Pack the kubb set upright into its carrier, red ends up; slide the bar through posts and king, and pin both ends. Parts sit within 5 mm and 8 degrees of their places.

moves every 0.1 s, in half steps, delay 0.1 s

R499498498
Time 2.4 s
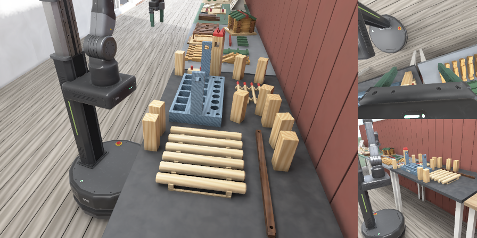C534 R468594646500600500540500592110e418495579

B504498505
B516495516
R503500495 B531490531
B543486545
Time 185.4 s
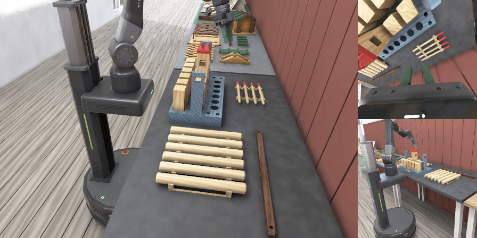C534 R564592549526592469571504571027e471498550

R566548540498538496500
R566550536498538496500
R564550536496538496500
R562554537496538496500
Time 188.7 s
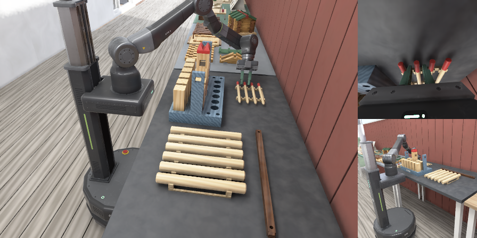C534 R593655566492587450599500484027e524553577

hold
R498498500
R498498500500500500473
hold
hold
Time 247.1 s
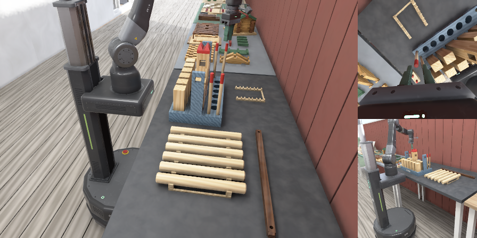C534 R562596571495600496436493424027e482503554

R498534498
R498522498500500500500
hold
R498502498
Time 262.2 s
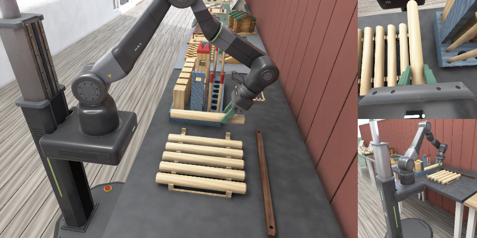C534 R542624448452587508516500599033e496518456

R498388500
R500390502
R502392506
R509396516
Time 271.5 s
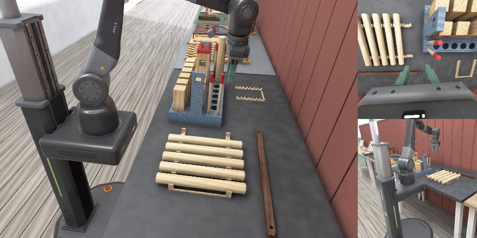C534 R545598453489599506510495599042e470501456

R480564417500504536500
R483576433500504534500
R484588455500504532500
R487596477499502528500
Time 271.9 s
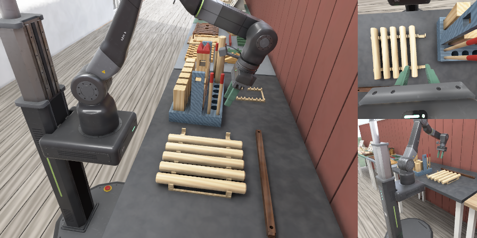C534 R541613437463593508514497599042e488512450

R492600492499502522500
R494592500499502514500
R496578500
R496558500
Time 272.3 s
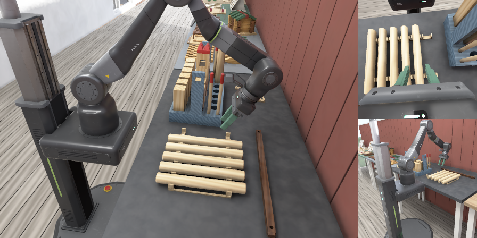C534 R540634435450586508516500599042e502524449

R498538500
R500520500
hold
R498500500
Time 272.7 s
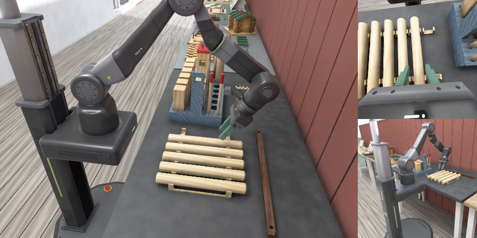C534 R540641435450586508516500599042e504526449

hold
hold
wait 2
R498498502
hold
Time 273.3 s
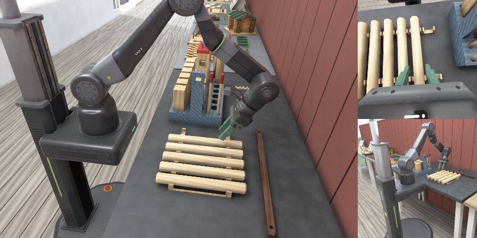C534 R540641435451587508516500599042e504526449

hold
R498500500
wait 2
R500506500
R500514500
R500526500
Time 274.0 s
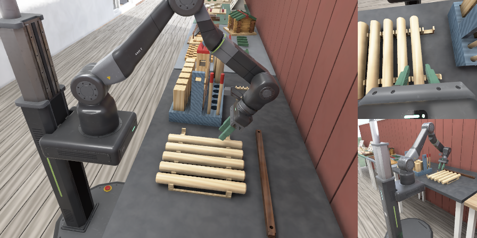C534 R540642435451587508516500599042e505527449

R500534500
R500540500
R498538500
R498528500
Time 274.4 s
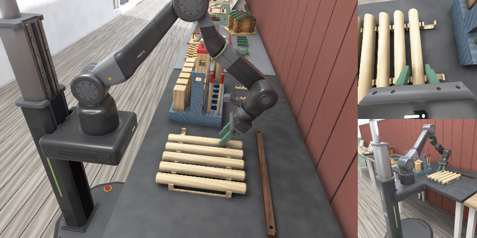C534 R540650435450586508516500599042e509532449

R498518500
R498508500
hold
hold
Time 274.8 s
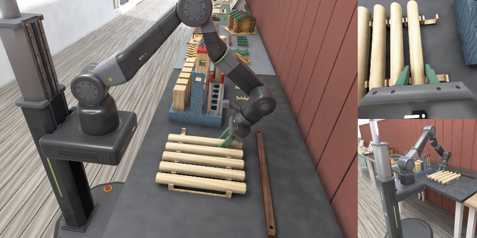C534 R540654435451587508516500599042e510533449

R498498500500500500460
R498498500500500500460
R498500500500500500460
hold
R500498500500500500467
hold
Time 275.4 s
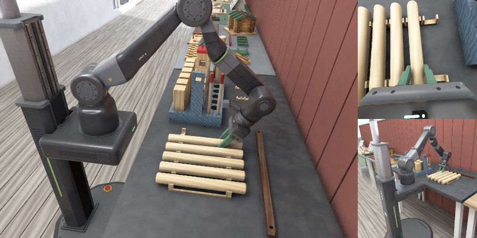C534 R540654435450586508516500599033e510534449

hold
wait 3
R498490500
R498478500
R498458500502496498500
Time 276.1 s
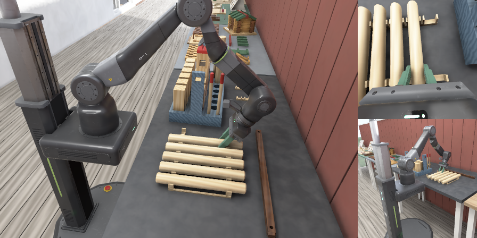C534 R540652435451587508516500599033e509532449

R500442502506494496500
R508424508511488489500
R517414515515482485500
R525412525517478481500
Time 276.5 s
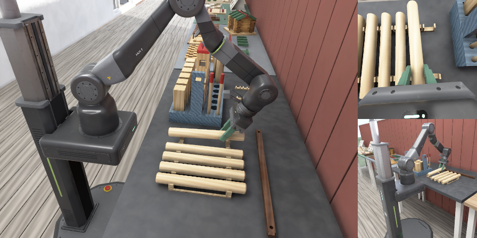C534 R542637437457590510507492599033e501523450

R534418534519478479500
R544426544521478479500
R551434549521478479500
R553442553521478479500
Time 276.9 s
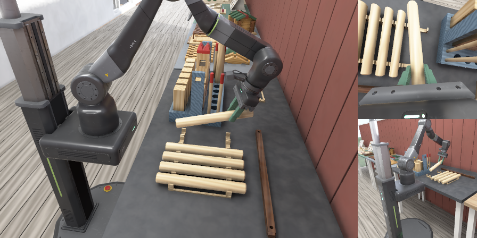C534 R552621446469594517487478597033e493516452

R555448555521476479500
R557456557521476479500
R559462559521478479500
R559468561521478479500
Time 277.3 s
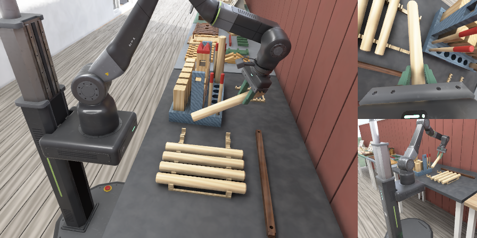C534 R563612457479594526469468590033e493515455

R557470561521476479500
R557472559521476477500
R557474561521478477500
R553476563521478479500
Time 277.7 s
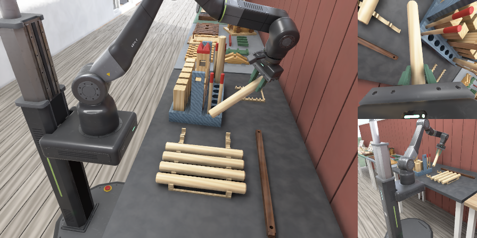C534 R576606470489592537448463577033e496518458

R548476568521478479500
R536474574521478479500
R520472579521478477500
R502470580521476477500
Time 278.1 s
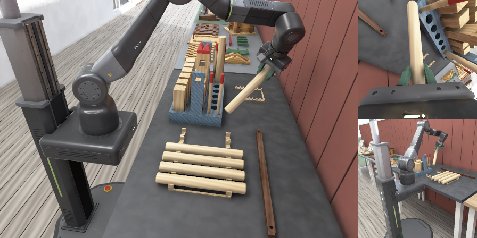C534 R586601488497586551428462559033e498521461

R484470579521476479500
R468472578521478479500
R458472574521478479500
R450472573521476479500
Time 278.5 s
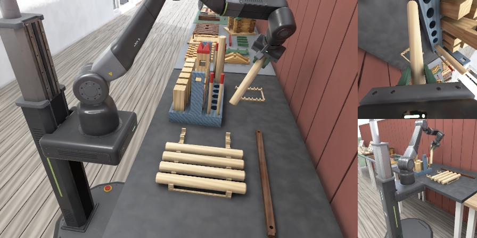C534 R581596503500578562415467542033e492516465

R448474571521476479500
R444476571521476479500
R442476571521476479500
R440478573521476479500
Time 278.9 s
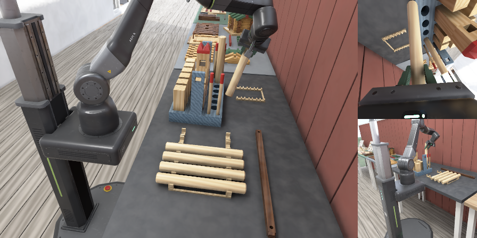C534 R570591519500568574405477521033e484510467

R440480575519478479500
R438484577519478479500
R438490575519478481500
R447502563517480483500
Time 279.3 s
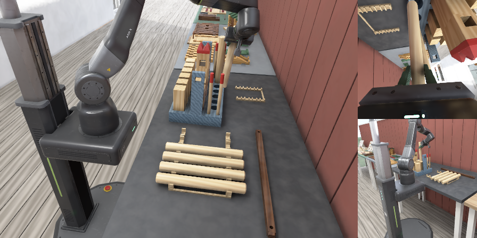C534 R556587538496555583400493500033e479507471

R458512548513484487500
R475518525508490492500
R488518509
R496510500
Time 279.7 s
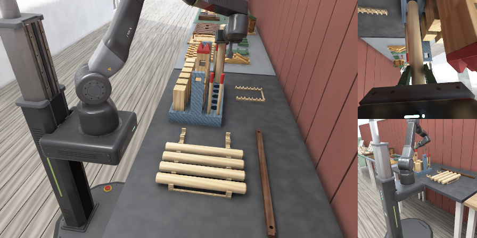C534 R551591545493550586400500492033e479508473

R496502498502500500500
hold
hold
hold
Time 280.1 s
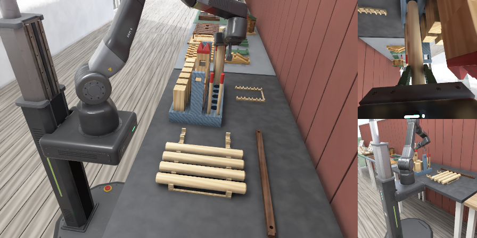C534 R550592545493550586400500492033e479508473

hold
R498496496
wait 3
R498504498
R500510498
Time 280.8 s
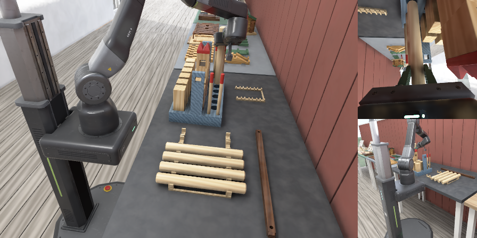C534 R550591545493550586400500492033e480508473

R500514498
R498516498498500500500
R496514498
R496512498
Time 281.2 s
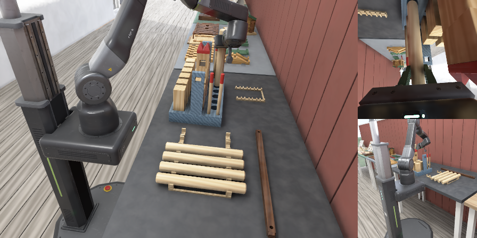C534 R551595545493550586400500492033e481510474

R498516498
R498522498
R498530498
R498534498
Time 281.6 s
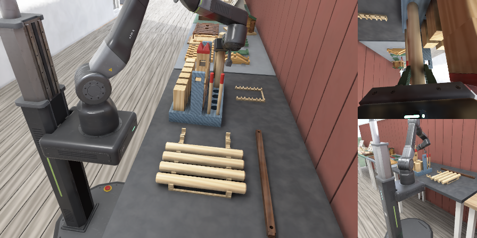C534 R551600545493551586400500492033e484512475

R498528498
R498518498
R498508498
hold
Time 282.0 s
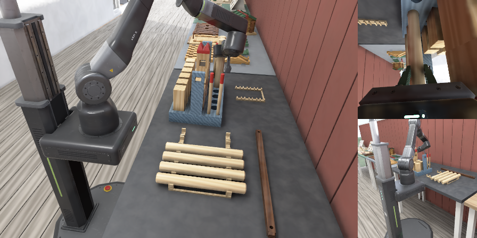C534 R551606545493551586400500492033e486514476

hold
R496498498502500500510
R496498498502500500509
R498498498500500500500
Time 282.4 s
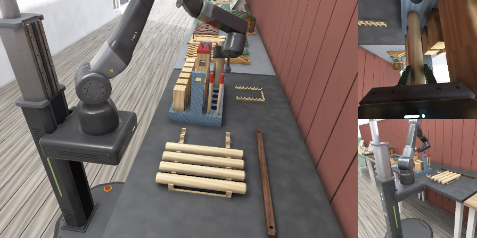C534 R551606545493550586400500492033e486514476

R498498498
hold
hold
R498496498
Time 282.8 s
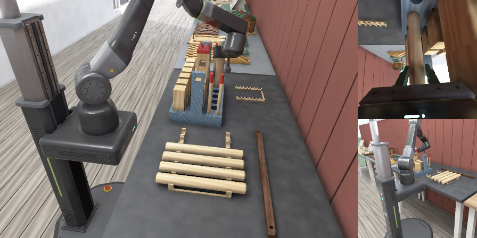C534 R551606545493550586400500492042e486514476

R498488498
R498476498
R498454498
R498434498
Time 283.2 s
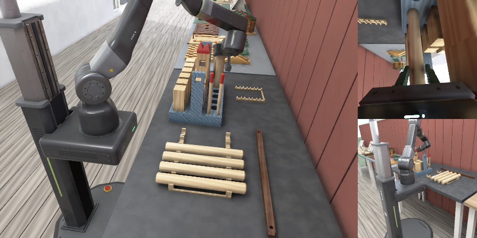C534 R551601545493550586400499492042e484512475

R498416498
R496410498
R498422492498502502500
R497442484496504504500
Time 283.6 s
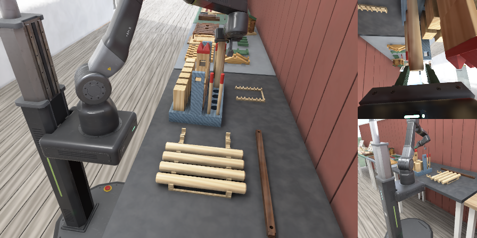C534 R550584544493551586400499493042e476506472

R496464460492510508500
R495480432489514513500
R491496406485518517500
R490510392481522519500
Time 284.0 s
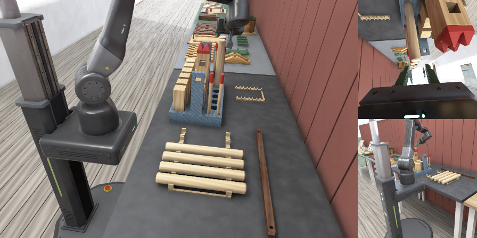C534 R550579531497557582401490503042e470502467

R490516390479522521500
R490520390479522523500
R490524392479524523500
R491526396479524523500
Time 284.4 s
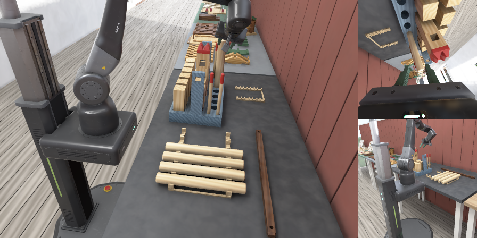C534 R548584505500570572407474525042e465499460

R491526398477524523500
R491528400477524523500
R489526400479524521500
R489526402479524521500
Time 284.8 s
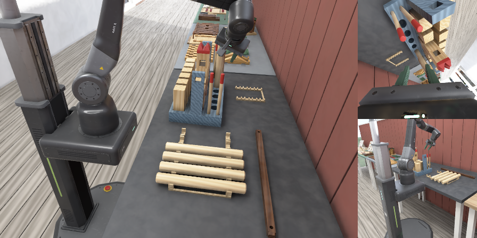C534 R547589486500579562417466543042e464498456

R489524402477524523500
R489524404477522523500
R487522405477522523500
R485522405479524523500
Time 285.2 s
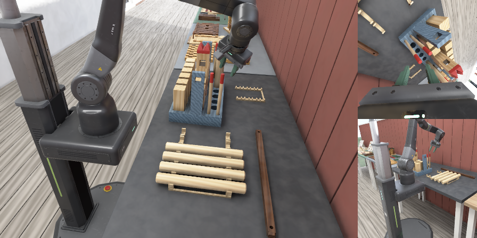C534 R545594466495587549432461563042e466499452

R485522403479524523500
R485520403477524523500
R485520405477524521500
R485522405479524521500
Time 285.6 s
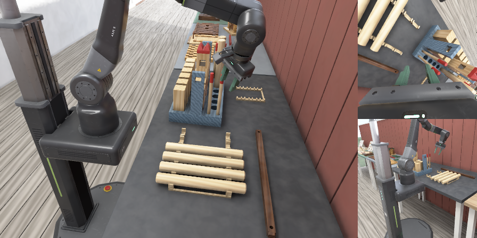C534 R541599442487593535455463581042e470501447

R485524405479522523500
R483526405477522523500
R483532405477524523500
R483536407479524523500
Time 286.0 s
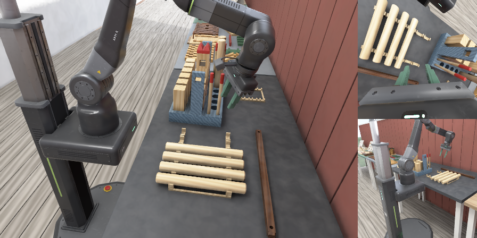C534 R539604424477594525473469591042e477505441

R485544409479524523500
R483552411477524523500
R484564419477522521500
R486574429479522521500
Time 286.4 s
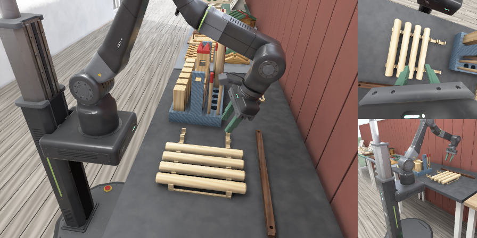C534 R535618403463592515497483599042e487513433

R489582448479522521500
R490586466481520519500
R491580484485516515500
R494570496487514513500
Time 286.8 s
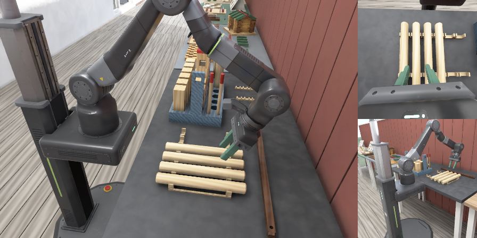C534 R534634396454588510511495599042e499524428

R496550502490508509500
R498530502
R498512500498502500500
hold
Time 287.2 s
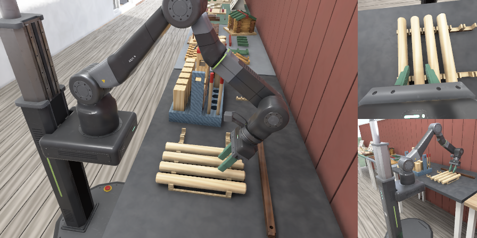C534 R534641396450586508516500599042e503529427

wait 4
R500500504
hold
hold
hold
